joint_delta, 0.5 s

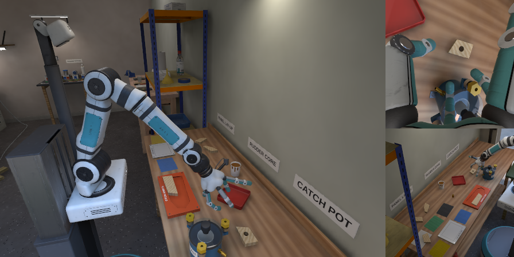R joints 17 12 125 0 10 105, 589 -160 154, 52 -16 -84, -49 -86 -14, 82, tips 0 -49 147, 113 -36 129, 29 39 147, -29 40 147, -113 -36 129. Torso joints 669. Base. Camera 309 -810 780, 20 89 -40, 98 -22 -1

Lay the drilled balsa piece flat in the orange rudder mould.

R545679222501785775501t500500500i500500500m500500500r500500500l501500500 B500500500
